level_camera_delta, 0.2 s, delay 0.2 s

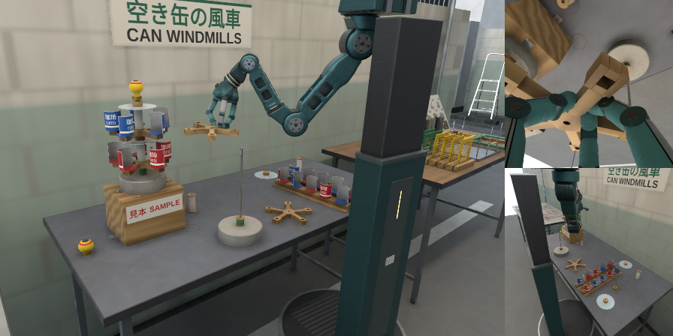R -107 282 1290, -16 94 -30, 88 0 -47, 6, tips 0 -23 150, 5 3 153, -5 3 153. Base. Camera 643, 1 32 95, 100 -2 0

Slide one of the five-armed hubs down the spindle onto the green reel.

R500475500500500500554t500541470i453473433m547473433 B500500500
